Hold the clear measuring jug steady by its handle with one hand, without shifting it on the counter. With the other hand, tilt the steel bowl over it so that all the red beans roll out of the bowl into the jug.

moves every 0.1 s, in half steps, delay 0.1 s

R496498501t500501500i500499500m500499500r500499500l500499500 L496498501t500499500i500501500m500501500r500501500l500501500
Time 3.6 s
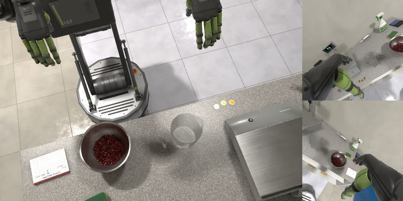C567 R417654364499600500527500404096t515488623i521606624m504606625r487607622l472604602e336627381 L520652373500600499473501596096t515512623i521394624m504394625r487393622l472396602e526638464

R497500500t500512501i500488501m500488500r500488500l500491505 L494504503499500499500t500489501i500512501m500512500r500512500l500509505
R500502500t500512501i500486501l500492504 L494516506497502497500t500488501i500514501r500512500l500508504
R501504499500500497500t500514501i500487500m500488500r500489500 L491538508492506494500t500486501i500513500m500512500r500512500
R503506497t500513500i500488500m500488500r500488500l501489503 L489562511486508491500t500487500i500512500m500512500r500512500l501511503
R506510494501500496500t500513500i500488500m500488500r500488500l500487502 L484582515485510490500t500488500i500512500m500512500r500512500l500513502
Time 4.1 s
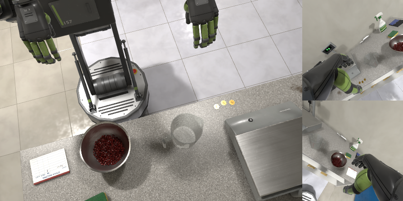C567 R418655363500600500527500404073t515503625i521589625m504592625r488593622l473593608e337627381 L519658374503600495476506597073t515497625i521411625m504408625r488407622l473407608e528642466

R511514492501498496500t500512500i500488500m500488500r500489500l500488501 L479594515482514490500t500488500i500511500m500512500r500512500l500512501
R514516486503498494500t500504500i500495500m500490500r500490500l500493499 L476600512480516488500t500496500i500505500m500505500r500505500
R517520483501500493500t500503500i500496500m500495500r500495500l500499499 L474600508482516487500t500497500i500503500m500505500r500505500l500501499
R517524480501500493500t500502500m500496500r500496500l500499500 L472602505482518487500t500502500i500501500m500501500
R520526480503498492500t500503500m500498500 L469600503483520489500t500489498i500507499m500504499
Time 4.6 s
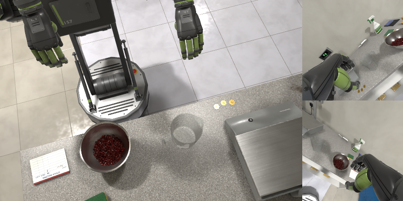C567 R423660360505600502528500404046t515515625i521576625m504577625r488577622l473579609e338630377 L515685376512596476491525596049t515486625i521423625m504421625r488421622l473421609e538668475

R523528480504498490500t500504500i500497500 L466598500486520489500t500499500i500501500m500501500
R521528479503498492500t501515498i500492499m500496499 L462598495486522489500t501487498i500506499m500505499e494612511
R521528479502498490500t500501500i500501500m500500499 L459594490486524491500t500503501i500497501m500500501
R523528480502500490500i500503500m500501500 L456590484487524493500m500499500
R517524483503500492500 L456574481490522493500
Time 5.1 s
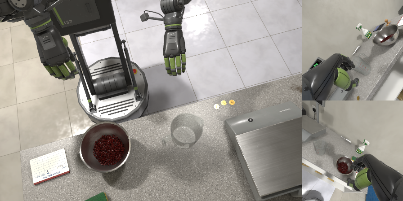C567 R431669353514599505529501404038t515521624i521574625m504574625r488576622l473578610e340635371 L504715373514590459516539591041t515481624i521425626m504424625r488423622l473420609e538702478

R514518486501498493500 L462556481493520496500
R511514489500498494500 L466544480494518497500e507472487
R511516489501500496500 L469540480496516499500e507484482
R511516489503500494500 L465540476497516500500e500536472
R514516489501500493500 L458536468496518501500
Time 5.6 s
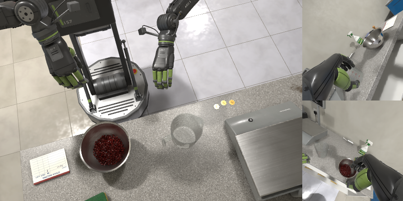C567 R435674350519598508531502405041t515519624i521575625m504575625r488576622l473578610e341639368 L495729366509588453532542585045t515483625i521424626m504423625r488423622l473420609e539703474

R514518486500500494500 L454536464497522503500
R516522485501498493500 L445534453499526504500
R519526482503498492500e507514487 L436532440500530506500
R520524480503498492500 L430524434501530510500
R519522482503498492500 L429514430503530514500
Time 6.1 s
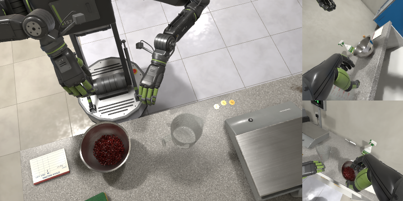C567 R441681345525596510532502405041t515519624i521575625m504575625r488576622l473578610e344643364 L479738351493587452550545574045t515483625i521424626m504423625r488423622l473420609e533723455

R514520486501500493500 L431502427504528516500
R513516490501500496500 L433494426505526517500
R510512493501500496500 L437490430504524518500
R507510496 L445486439503520517500
R503506497500500497500 L462486456504514513500
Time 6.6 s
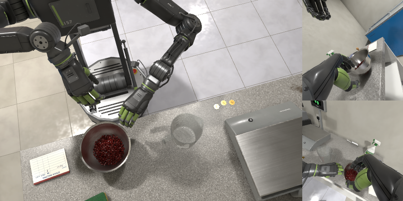C567 R445686341529595512532502405041t515519624i521575625m504575625r488576622l473578610e346646362 L460737332468586460559551563045t515483625i521424626m504423625r488423622l473420609e523729430

R501502499 L478490474503508509500
L487494490
R500498503 L496496499
hold
L500498503500500500500
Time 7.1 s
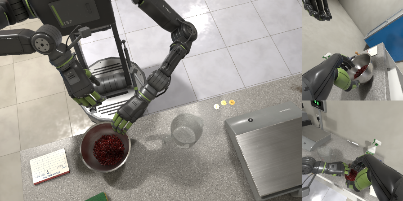C567 R446686341530595512532502405041t515519624i521575625m504575625r488576622l473578610e346647361 L457736328464585463560552561045t515483625i521424626m504423625r488423622l473420609e521729425

L499498501
hold
hold
R497496503
R496496504 L497496503
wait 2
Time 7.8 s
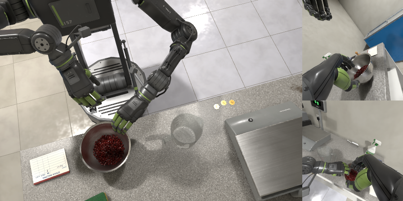C567 R446686341530595512533502405041t515519624i521575625m504575625r488576622l473578610e346647361 L457736328464585463560552561045t515483625i521424626m504423625r488423622l473420609e521729425

hold
L496508499
L492522491
L487540484
L483552480t500494499i500507499m500505500r500505500l500505500
L482558481m500510500
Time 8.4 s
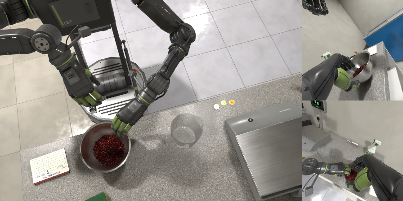C567 R446686341530595512533502405041t515519624i521575625m504575625r488576622l473578610e346647361 L455743325463585463560552561044t515483625i521424626m504423625r488423622l473421609e517733423

L482556484t500495500i500506500m500505500r500505500l500505500
L486544489t500502500i500504500m500505500r500505500l500505500
L492528494t500491498i500504499m500501499r500505500l500505500
L494512500t500496500i500501500m500502500
hold
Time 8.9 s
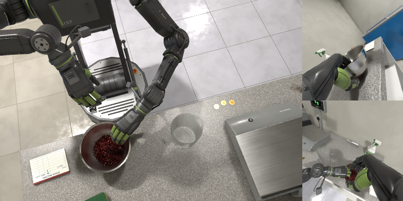C567 R446686341530595512533502405041t515519624i521575625m504575625r488576622l473578610e346647361 L452755322463585463560552561027t515475623i521433625m504432625r488431622l473429609e512737422

L499498501t501493499i500504499m500502500
Lt502479493i500513496m500507498r500506500l500506500
Lt500498500i500504500m500504500r500505500l500505500
Lt499507502m500503501r500505500l500505500
Li500498502m500502501r500505500l500499500
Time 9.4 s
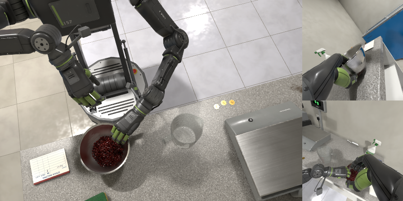C567 R446686341530595512533502405041t515519624i521575625m504575625r488576622l473578610e346647361 L452755322464585463560552561008t516462621i521441623m504437624r488437622l472434609e512737422

Li500502501m500504501r500505500l500498500
Li500503500m500505500r500505500
Lt500501500i500504500m500505500r500505500
Li500505500m500506500r500505500
Lm500505500r500505500
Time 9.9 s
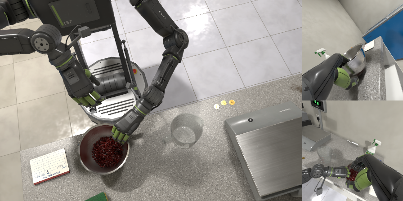C567 R446686341530595512533502405041t515519624i521575625m504575625r488576622l473578610e346647361 L452755322464585463560552561017t515474624i521441625m504442625r488444622l473433609e512737422

Li500505500m500505500
Li500505500m500504500r500501499
Lt501483496i499508497m500504498r500504498l500501500
Lt503467488i499516492m500507495r501505498
Lt505459479i498520488m501510493r501505498l500502500
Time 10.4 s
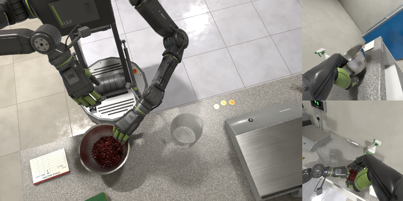C567 R446686341530595512533502405041t515519624i521575625m504575625r488576622l473578610e346647361 L452755322464585463560552561000t515466623i521450624m504451624r487449621l472434609e512737422

Lt505466482m501508496r501505498l501502500
Lt504466482i496520489m500509496l501502500
L500494503i497521489l500502500
L503484503r501506497l500502500
L507470501m503509495l500502500
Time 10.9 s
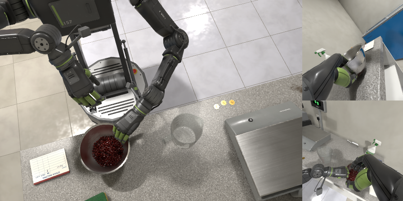C567 R446686341530595512533502405041t515519624i521575625m504575625r488576622l473578610e346647361 L452755322464585463560552561000t516462622i521450624m502452624r488449621l473436609e512737422

L518448504497496500500
L528426506496494499500t504466481r501504498l500502499
L539414512496492499500
L548414515496490499500
L556420515496488499500
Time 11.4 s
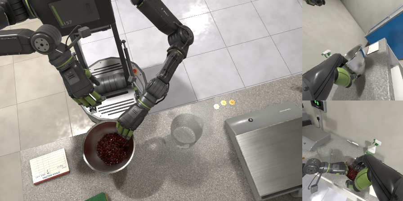C567 R446686341530595512533502405041t515519624i521575625m504575625r488576622l473578610e346647361 L458741323467586461558552563000t516463622i520450624m504453624r488450621l472439608e518731423

L561426513496488499500
L564430513496488499500
R499500501 L568432515496488499500
R506506497500498497500 L571440515497488497500
R514516489501498493500 L572442513497488497500
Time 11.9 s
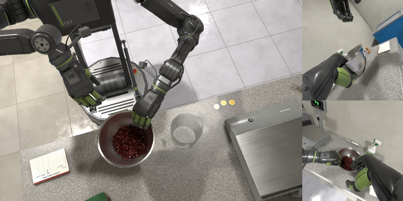C567 R446686341530595512533502406041t515519624i521575625m504575625r488576622l473578610e346647361 L478721327474585455551552569000t516463622i520450624m504453624r488450621l472440608e529720430

R527534476503498489500 L578446514496488496500
R541550465504498484500 L578450514494488497500
R551562455507498482500 L580456514497488497500
R557564453506498480500 L582458512497488497500
R557568453507498479500 L582460512496488496500
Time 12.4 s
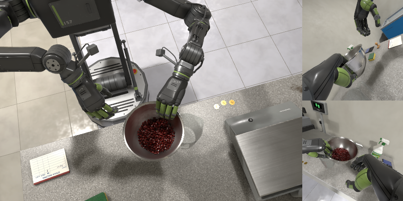C567 R458699332541589518535502406041t515519624i521575625m504575625r488576622l473578610e353660355 L501708330482586451545551574000t516463622i520450624m504453624r488450621l472439608e535712437

R557568453507498479500 L582462512496490496500
R556568451504498479500 L583472514497490497500
R557568450506498477500 L589480514497490497500
R560568450506498477500 L589492511497492497500
R558566451506498477500 L588502509496492496500
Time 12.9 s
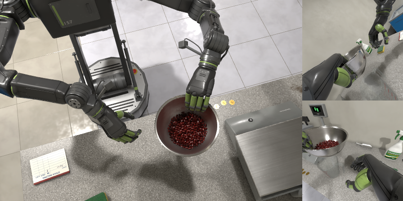C567 R476718318557578525538502408041t515519624i521575625m504575625r488576622l473578610e365680350 L526702333490585449539550577000t516463622i520450624m504453624r488450621l472439608e537708441

R554562455504498479500 L586516511499492496500e504494510
R547554459504500482500 L585524512499492496500
R533538471503500486500 L581530511497494497500
R517524483 L578536511497494497500
R504508493 L571540509497496497500
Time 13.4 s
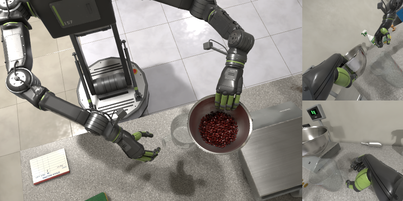C567 R489732309567568530540501409041t515519624i521575625m504575625r488576622l473578610e378695353 L548708335495585448536550579000t516463622i520450624m504453624r488450621l472439608e538708443

R500500500500502497500 L562538509499496496500
L541526505
L525512503
L508502503
hold
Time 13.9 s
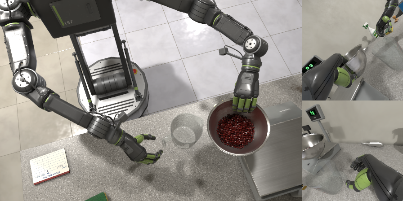C567 R490734307569567530540500408041t515519624i521575625m504575625r488576622l473578610e380697354 L564718336498586448535549580000t516463622i520450624m504453624r488450621l472439608e536709440

L496494504
hold
L497494503
hold
R496494504
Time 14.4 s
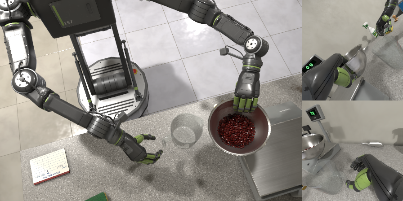C567 R490734307569567530540500408041t515519624i521575625m504575625r488576622l473578610e380697354 L564718336499586449535549580000t516463622i520450624m504453624r488450621l472439608e536709440

hold
Lt503467482r500504498
hold
hold
R503502511
R510510518500498500500
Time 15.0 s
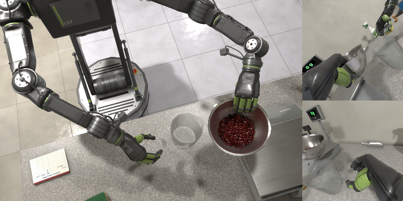C567 R490734308569567529540500408041t515519624i521575625m504575625r488576622l473578610e380697354 L564718336499586449535549580000t516463622i520450624m504453624r488450621l472439608e536709440

R520520523
R524526521
R522524520
R515518513
R507508507
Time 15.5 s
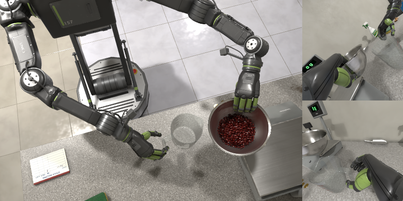C567 R496740312568567530541500409041t515519624i521575625m504575625r488576622l473578610e385700356 L564718336499586449535549580000t516463622i520450624m504453624r488450621l472439608e536709440

hold
hold
Rt500506500i500496500m500495500r500495500l500497500
hold
Ri500495500m500495500r500495500l500497500
Rt500504500i500496500m500495500r500495500l500497500
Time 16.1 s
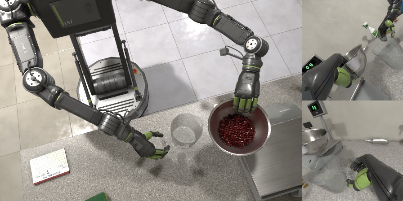C567 R497741312568567530541500409032t515524624i521572625m504571625r488571622l473575610e387701357 L564718336499586449535549580000t516463622i520450624m504453624r488450621l472439608e536709440

Rt500504500i500496500m500495500r500495500l500496500
Rt500504500i500496500m500495500r500494500
Rt500505500i500496500m500495500r500494500l500496500
Rt500505500i500496500m500495500r500494500l500495500
R496496504t500504500i500495500m500498500r500494500
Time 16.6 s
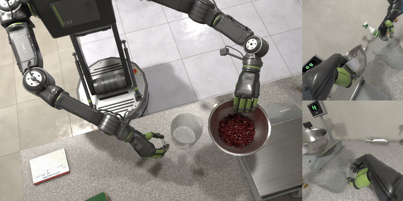C567 R497741312568567530541500409020t515529625i521565625m504564625r488563622l473570610e387700357 L564718336499586449535549580000t516463622i520450624m504453624r488450621l472439608e536709440

Rt500499500i500495500m500500499r500494500l500494500 Lt502467482
Ri500495500r500494500l500494500
Rt500506498i500499499m500497499r500499500l500493500
Rt500510498
Rt500508498
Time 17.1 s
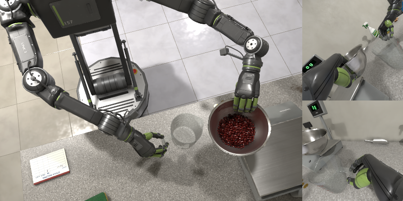C567 R497741312568567530541500409017t515530625i521561625m504563625r488556622l472560610e387700357 L564718336499586449535549580000t516463622i520450624m504453624r488450621l472439608e536709440

hold
Rt500505499i500498500
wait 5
Rm500496499
Rt501506499
hold
hold
L493492504494500494500
L490490504493500490500
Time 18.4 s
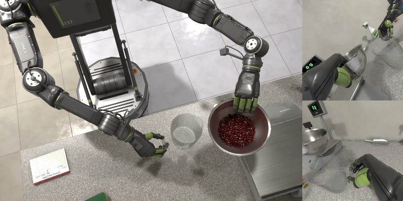C567 R497741312568567530541500409017t515531625i521562625m504563625r488557622l472559610e387700357 L564718336500585448535549580000t516463622i520450624m504453624r488450621l472439608e537710441

L484488507490500482500
L479486507489500474500
L472484508489502469500
L472480508488502465500
L470476507489502463500e508488531
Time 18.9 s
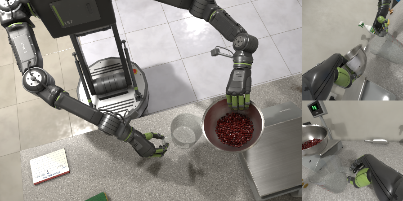C567 R497740312568567530541500409017t515531625i521562625m504563625r488557622l472559610e387700357 L560716337518580442546545576000t516463622i520450624m504452624r487450621l472439608e538711447

L472474505492500463500
L472472505492500463500
L470474507492500463500
L470476507492500463500
L472476505493500465500
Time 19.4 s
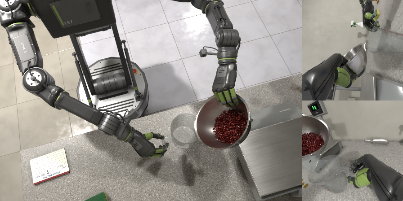C567 R497740312568567530541500409017t515531625i521562625m504563625r488557622l472559610e387700357 L553709338546563438561529574000t516463622i520451624m504452624r487449621l472439608e540706457

L472478505495500466500
L474480505493502470500
L482486504493502479500
L489488503494500486500
hold
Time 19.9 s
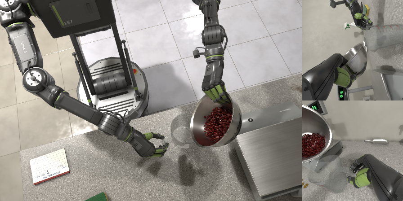C567 R497741312568567530541500409017t515531625i521562625m504563625r488557622l472559610e387700357 L549705339560548436566515573000t515463622i520451624m504452624r487448622l472439608e540705459

L494494503499500499500t501467483i499519490m501510494r501507497
hold
hold
hold
hold
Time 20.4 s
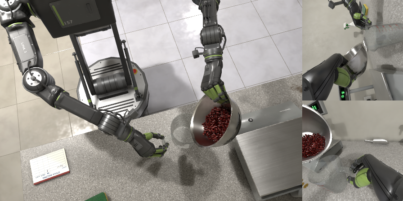C567 R497741312568567530541500409017t515531625i521562625m504563625r488557622l472559610e387700357 L549705339560548436567515573000t514463622i520451624m502452624r487448622l472439608e540705459

hold
L496492501
Lt503467482m503510493r502508496
hold
hold
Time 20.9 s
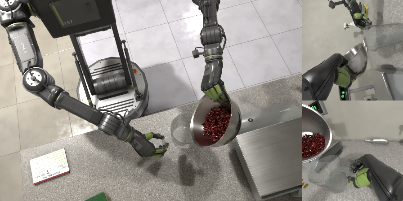C567 R497741312568567530541500409017t515531625i521562625m504563625r488557622l472559610e387700357 L549705339560548436567515573000t515463622i520451624m503452624r487448622l472439608e540705458

hold
L494496503497500494500
L492496500496500490500
L489496497496500484500
L486498497496500479500
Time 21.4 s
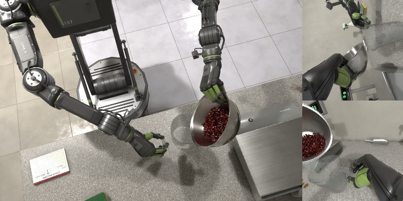C567 R497740312568567530541500409017t515531625i521562625m504563625r488557622l472559610e387700357 L548705338563544436567512573000t515463622i520451624m504452624r487448622l472439608e540705458

L486502497496500476500
L486502497496502476500
L486500497496502479500l499501500
L489498500495500483500
L489500500494500486500
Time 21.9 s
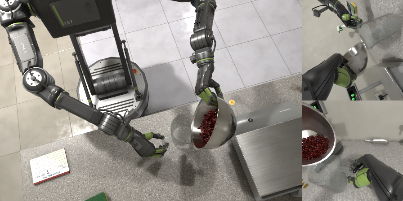C567 R497741312568567530541500409017t515531625i521562625m504563625r488557622l472559610e387700357 L546706337570527435569497573000t515463622i520451624m504452624r487448622l472439608e539708457

L489498500496500487500
L490496501496500487500
L490494501496500487500
L490494501494500489500
L490494501496500490500
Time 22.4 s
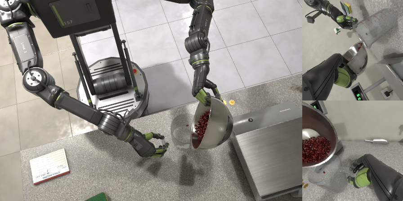C567 R497740312568567530541500409017t515531625i521562625m504563625r488557622l472559610e387700357 L544706336573518434568491573000t515463622i520451624m504452624r487447622l472439608e538710457

L490494501496500490500
L493492501496500493500i499517491r502510495
L493494501496500493500
L491494503
L491494503496500496500
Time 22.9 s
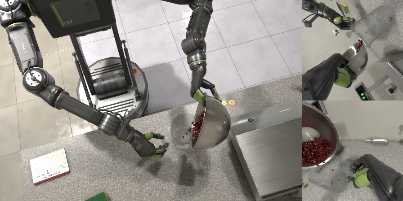C567 R497741312568567530541500409017t515531625i521562625m504563625r488557622l472559610e387700357 L543705336574511434567487573000t514463622i521451624m504451624r488447622l472439608e538712457

L493492501496500496500
L494492500497500494500
L494494503497500494500
L494494503
L494494503497500497500
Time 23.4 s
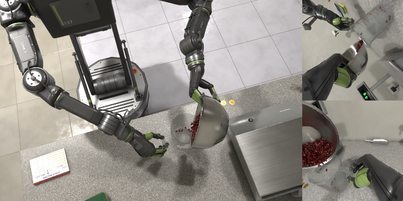C567 R497741312568567530541500409017t515531625i521562625m504563625r488557622l472559610e387700357 L542705336575507434566485573000t514463622i521452624m504451624r488447622l472439608e538713457

hold
L496494501496500499500t504467483i498516492r501510494
hold
L496494501
Li497515492r501509495
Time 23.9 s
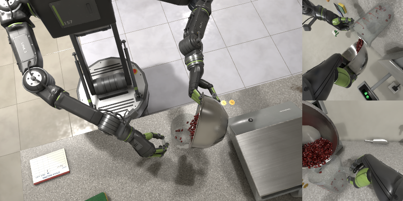C567 R497741312568567530541500409017t515531625i521562625m504563625r488557622l472559610e387700357 L541705336575505434566484573000t515463623i522452624m504452624r488447622l472439608e537714457

hold
hold
Lt504466482i497514493l498501500
hold
hold
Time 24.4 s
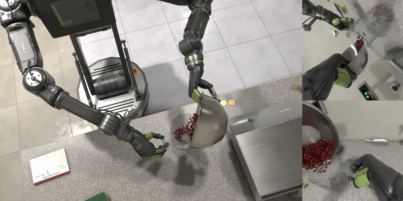C567 R497741312568567530541500409017t515531625i521562625m504563625r488557622l472559610e387700357 L541705336575505434566484573000t515463623i521452624m504451624r487447622l472439609e537714457

Li498515491l499502500
hold
hold
hold
hold
